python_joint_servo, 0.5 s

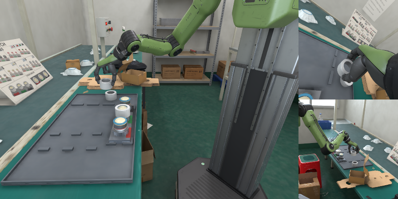R joints -1 38 108 -84 59, 457 -435 879, 3 -11 -99, 62 -78 10, 49, tips 15 15 124, 25 79 125, 7 79 125, -10 41 58. Torso joints 747. Base. Camera 768 290 1150, -56 -71 -43, -79 61 1
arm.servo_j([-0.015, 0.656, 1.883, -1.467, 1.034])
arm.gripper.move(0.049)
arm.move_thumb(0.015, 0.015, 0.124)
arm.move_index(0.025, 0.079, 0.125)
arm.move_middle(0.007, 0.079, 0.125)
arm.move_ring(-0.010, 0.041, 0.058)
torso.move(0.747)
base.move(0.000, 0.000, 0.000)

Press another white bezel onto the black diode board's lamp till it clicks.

arm.servo_j([-0.114, 0.492, 2.115, -1.460, 0.769])
arm.gripper.move(0.034)
arm.move_thumb(0.018, 0.051, 0.114)
arm.move_index(0.023, 0.059, 0.121)
arm.move_middle(0.006, 0.061, 0.120)
arm.move_ring(-0.010, 0.042, 0.056)
